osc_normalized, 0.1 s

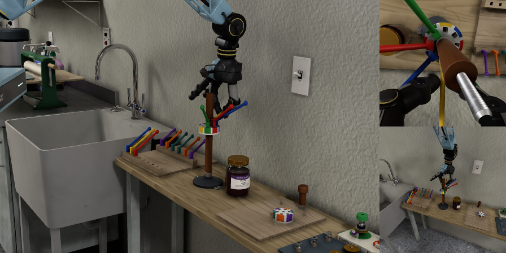R 805 189 245, -3 11 -99, -54 83 11, 7, tips 0 -16 175, 30 126 155, 0 14 177, -30 126 156. Camera 579 -1423 612, 7 96 -25, 100 -7 1

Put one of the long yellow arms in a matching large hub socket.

[-0.001, 0.000, 0.005, -0.007, 0.008, 0.000, 0.89, 0.000, 0.000, 0.000, 0.000, 0.000, 0.000, 0.000, 0.000, 0.000, 0.000, 0.000, 0.000]
